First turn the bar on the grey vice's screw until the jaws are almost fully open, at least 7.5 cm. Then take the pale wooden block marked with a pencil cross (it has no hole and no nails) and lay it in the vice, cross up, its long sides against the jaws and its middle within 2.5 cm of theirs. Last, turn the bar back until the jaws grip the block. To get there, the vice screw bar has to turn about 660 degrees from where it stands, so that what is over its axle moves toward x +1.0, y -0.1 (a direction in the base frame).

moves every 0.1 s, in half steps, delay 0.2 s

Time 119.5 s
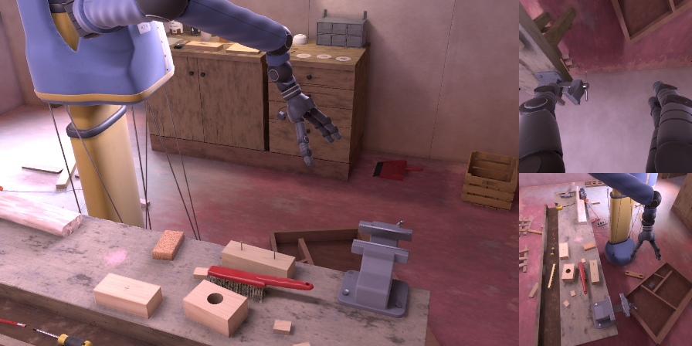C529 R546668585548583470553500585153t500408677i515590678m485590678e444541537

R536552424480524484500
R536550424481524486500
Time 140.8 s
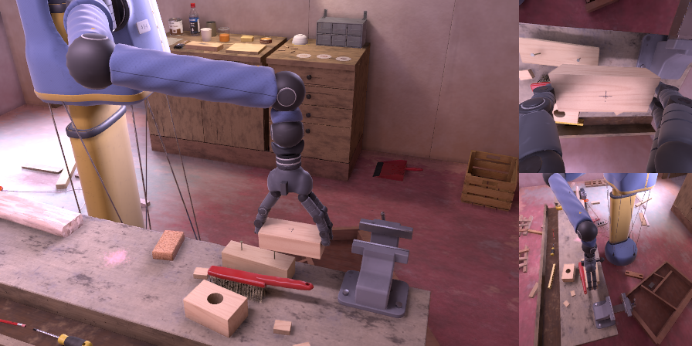C529 R521680498504599488594492466153t500410676i515589677m485588678e410572516

R601480534497500499500
R600482532
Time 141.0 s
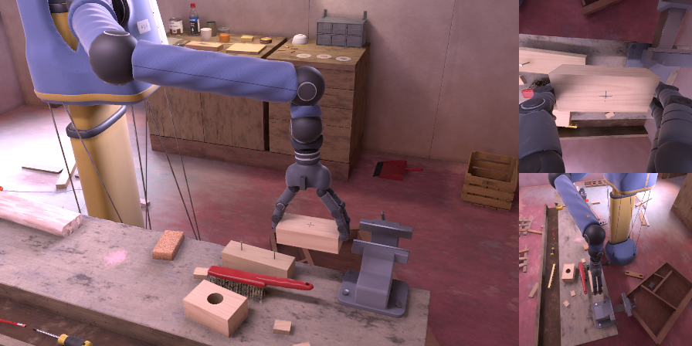C529 R532679500504599488594492466153t500410676i515589677m485588678e421571520

R603482533
R599486531497500499500
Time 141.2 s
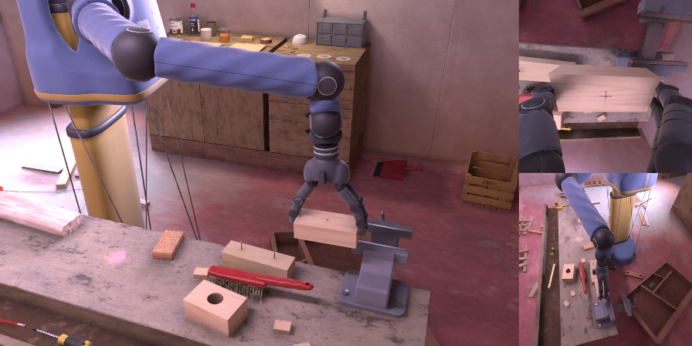C529 R546677504504599487594492466153t500410676i515589677m485588678e439571529

R596490530
R585498528e611472604
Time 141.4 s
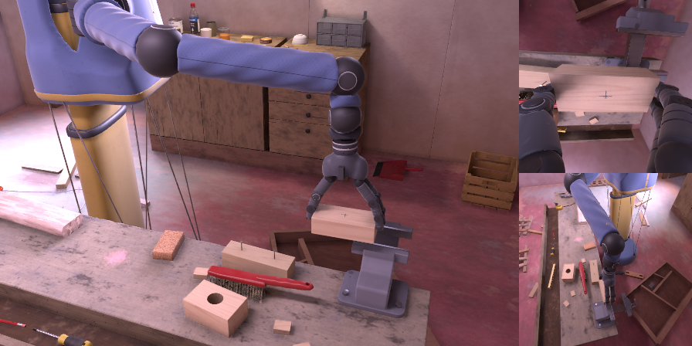C529 R555676507504599488594492466153t500410676i515589677m485588678e445572533

R570506523e600472602
R549506513
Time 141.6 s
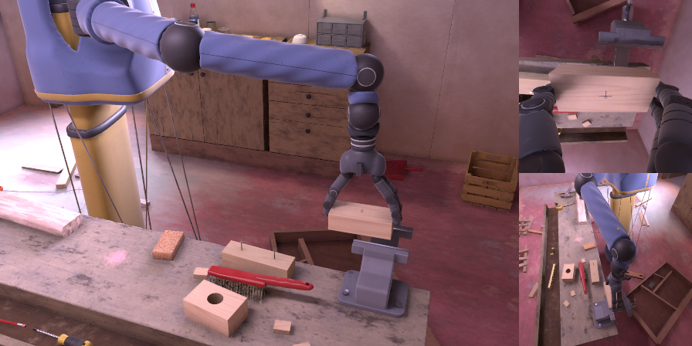C529 R566676510503599487594492466153t500410676i515589677m485588678e457572542

R525510510
R501514502
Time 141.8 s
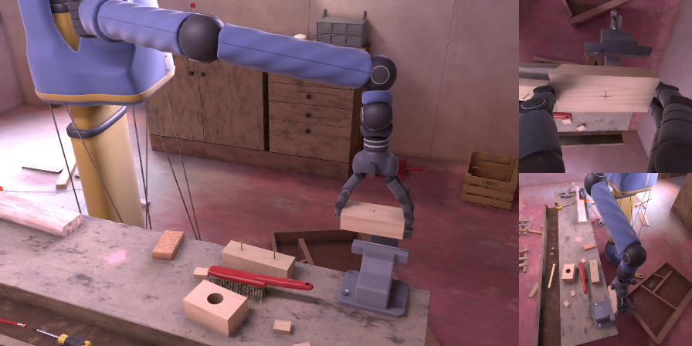C529 R574678512503599487594492466153t500410676i515588677m485588678e466568552

hold
R494494502
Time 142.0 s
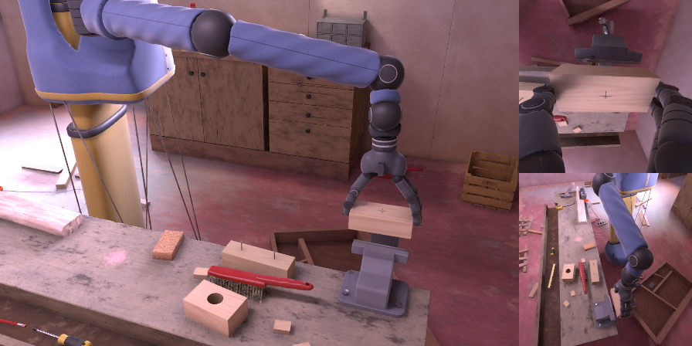C529 R577679513504599487594492466153t500410676i515589677m485588678e470569556

hold
hold
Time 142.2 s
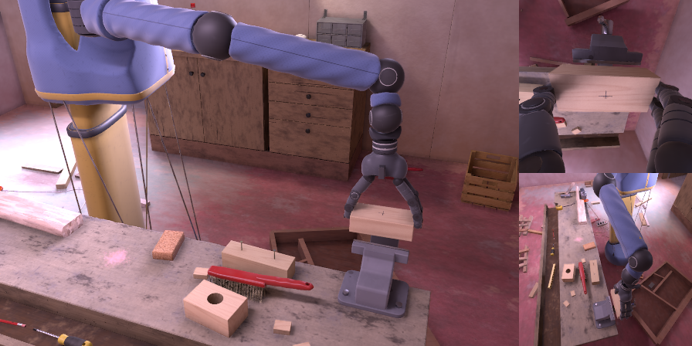C529 R578680512504599486594491466153t500410676i515589677m485588678e471570557

R495500503497500499500
R494510499
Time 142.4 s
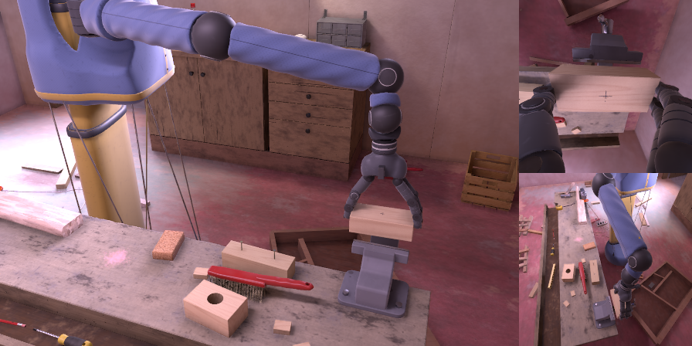C529 R578680512504599486594491466153t500410676i515589677m485588678e471570556

R493518497497502499500
R496524501t500532508m500470507
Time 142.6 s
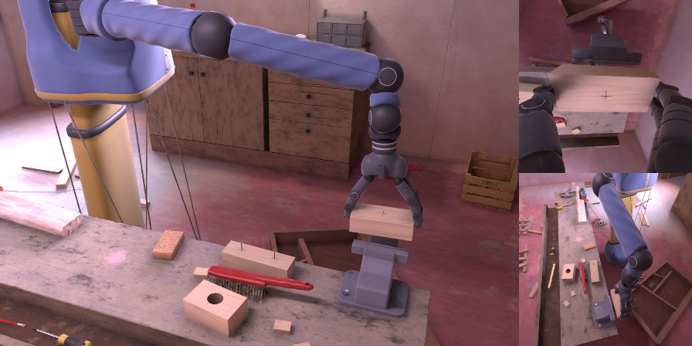C529 R578680512504599486594491466153t500410676i515589677m485588678e470570556

R495534503498500501500
R495542503
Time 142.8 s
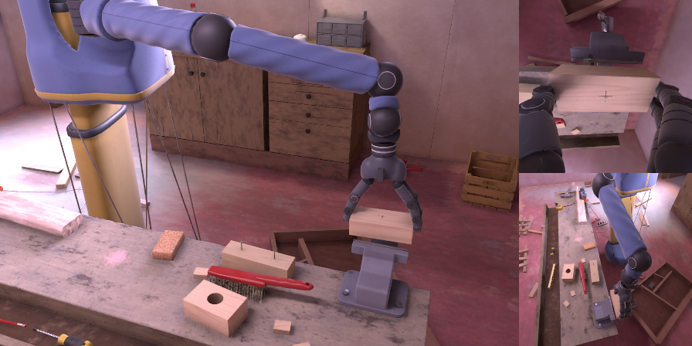C529 R578683512504599485593491466153t500410676i515589677m485588678e470571556

R495544503
R495542503
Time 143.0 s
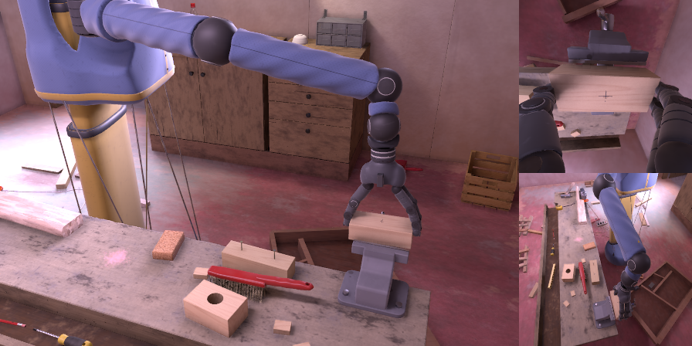C529 R577688512504599484594491466153t500410676i515588677m485588678e472576558

R495530503
R493520504
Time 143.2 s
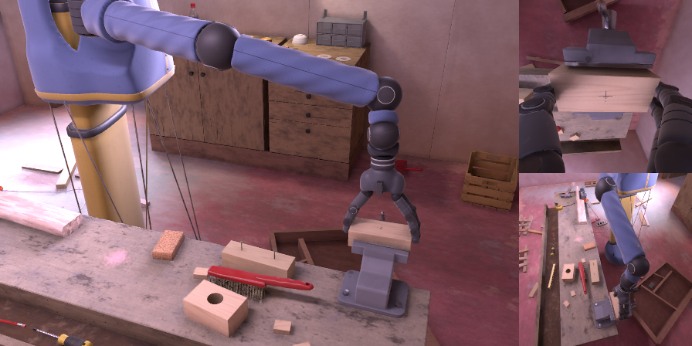C529 R577692511504599484593491466153t500410676i515588677m485588678e472578559

R493514504
R495510503
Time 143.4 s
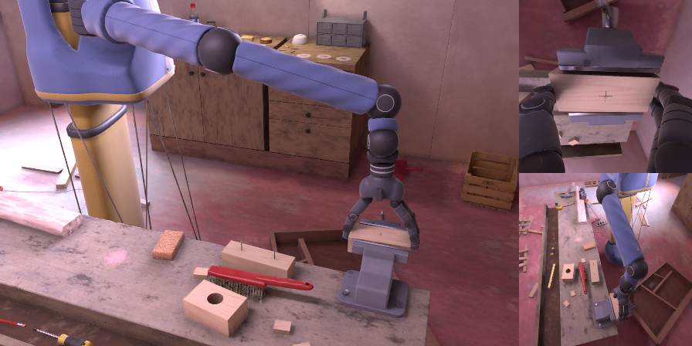C529 R578697511504599484593491466153t500410676i515588677m485588678e473581560

hold
hold
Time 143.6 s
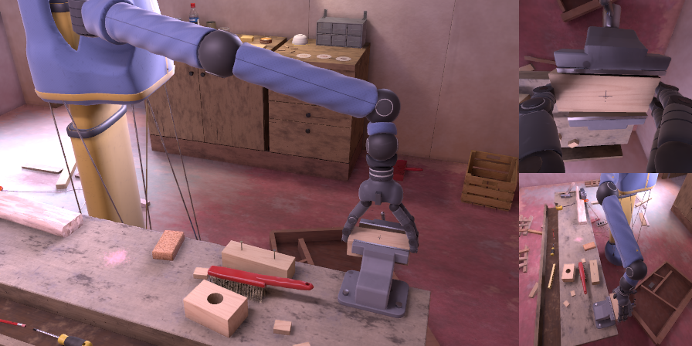C529 R577699511504599484594491466153t500410676i515588677m485588678e473582560

hold
hold
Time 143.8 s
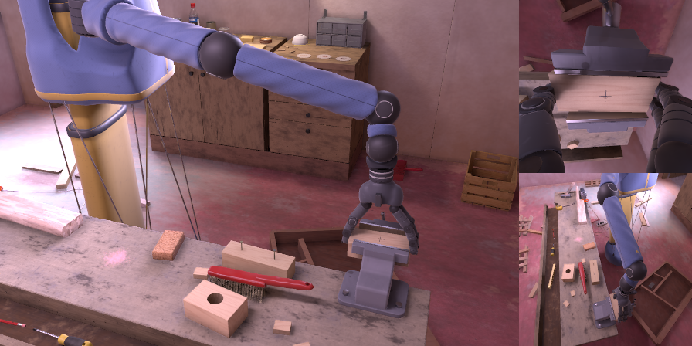C529 R577700511504599484593491466153t500410676i515588677m485588678e474583561

R493498504t500516505i500485504m500485504
Rt500499500i500500501m500500501
Rt500499500i500501500m500501500
